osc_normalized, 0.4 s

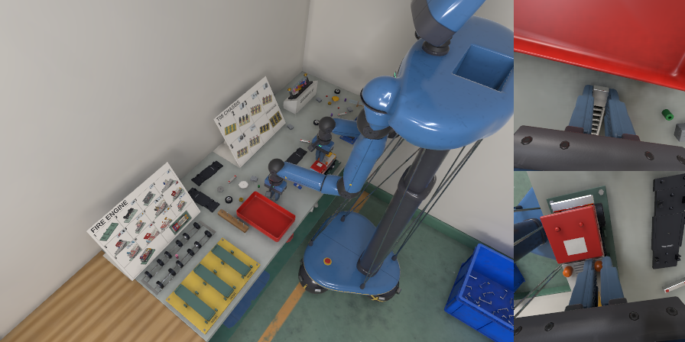R 321 13 109, 0 0 -100, 100 -1 0, 11. L 399 281 15, 0 0 -100, 100 5 0, 20. Base. Camera -128 1117 1444, 38 -50 -78, -80 -61 0

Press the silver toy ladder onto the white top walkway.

[0.002, 0.003, 0.020, -0.001, 0.004, -0.001, 0.45, 0.000, 0.000, 0.000, 0.000, 0.000, 0.000, 1.00, 0.000, 0.000, 0.000]
